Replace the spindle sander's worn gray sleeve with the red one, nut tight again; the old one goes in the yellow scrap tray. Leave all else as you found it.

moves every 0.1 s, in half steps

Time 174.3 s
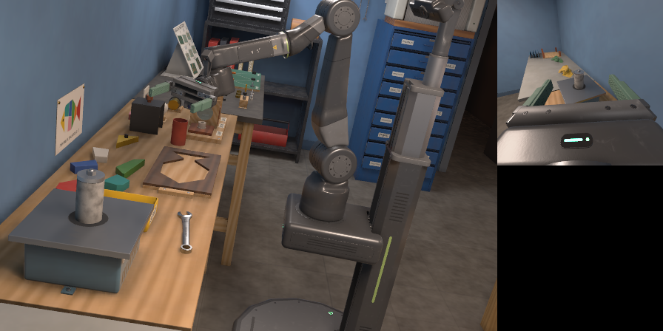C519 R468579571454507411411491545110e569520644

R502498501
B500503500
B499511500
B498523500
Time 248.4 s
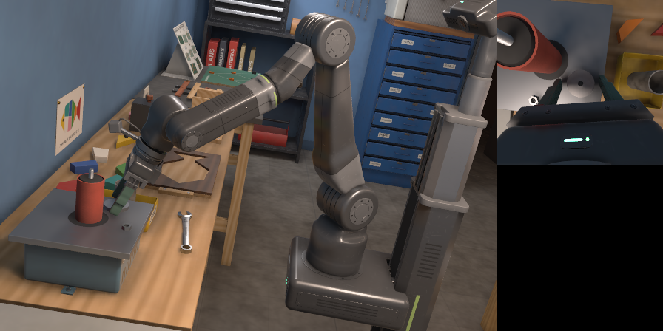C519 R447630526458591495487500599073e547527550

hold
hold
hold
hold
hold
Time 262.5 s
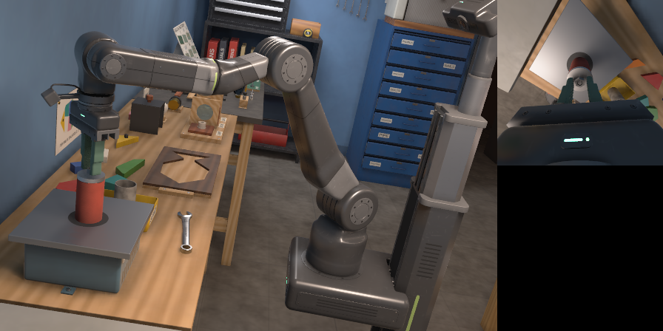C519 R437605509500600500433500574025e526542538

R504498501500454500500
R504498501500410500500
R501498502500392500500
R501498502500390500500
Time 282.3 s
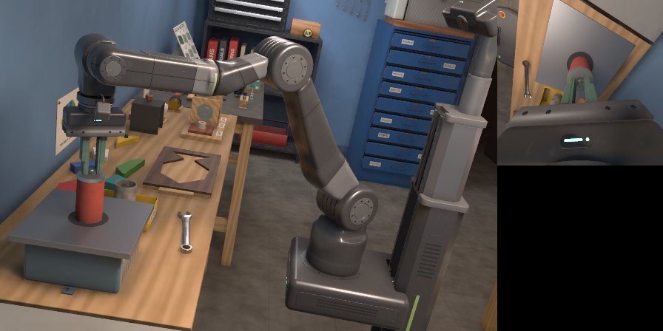C519 R438606509500600500407500464016e526542538

R502498501499610502500
R502498501499610502500
R502498501499610502500
R502498501499610502500
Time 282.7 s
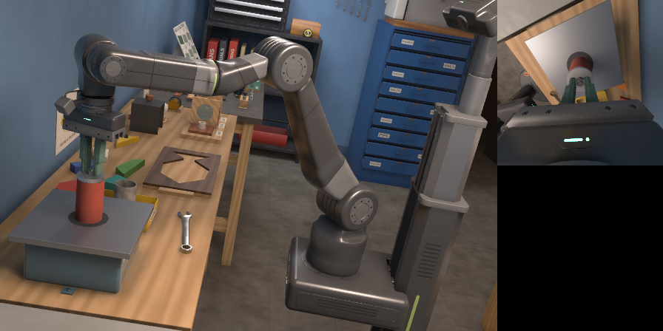C519 R438606509500600501406500533016e526542538

R502498501499602502510
R502498501499564502509
R502498501499524502500
hold
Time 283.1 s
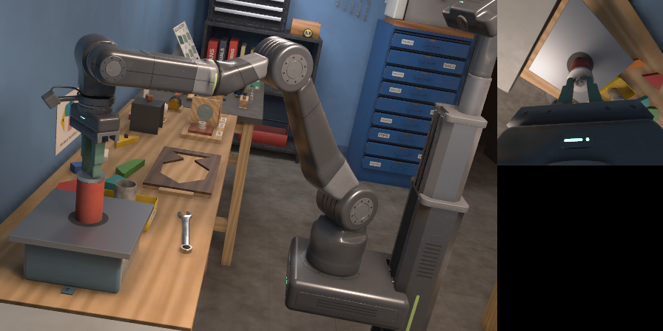C519 R438606509500600500433500574025e526542538

R501498502
hold
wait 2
R502498501500456500500
R502498501500412500500
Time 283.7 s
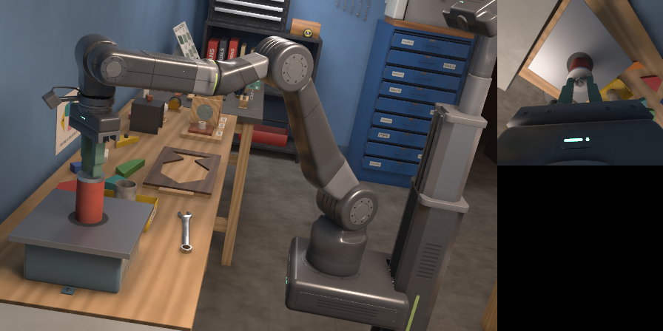C519 R438606509500600500430500572025e526542538

R503498503500392500500
R503498503500390500500
R501496502500390500500
R502498501500390500500
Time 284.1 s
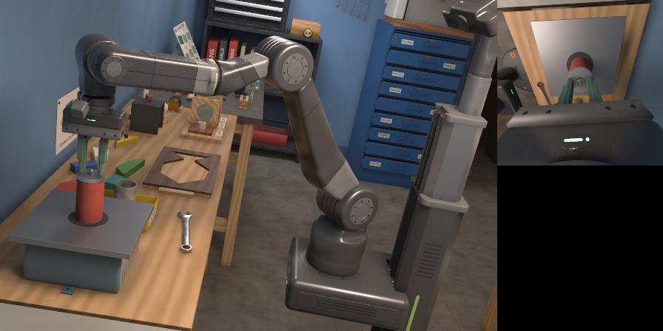C519 R438606509500600500400500491025e526542538

R501498502500390500500
R501498502500390500500
R501498502500390500500
R504498501500390500500
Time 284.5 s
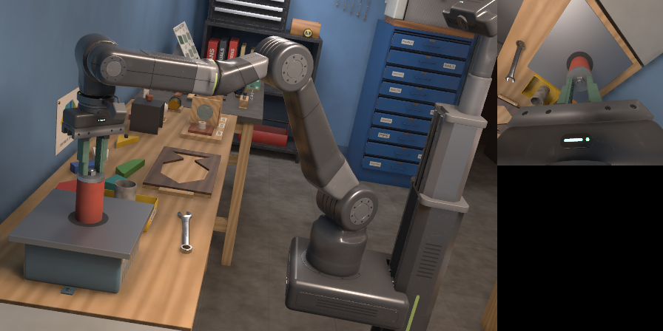C519 R437606509500600500437500422025e526542538

R504498501500390500500
R502498501500390500500
R501498502500390500500
R501498502500390500500
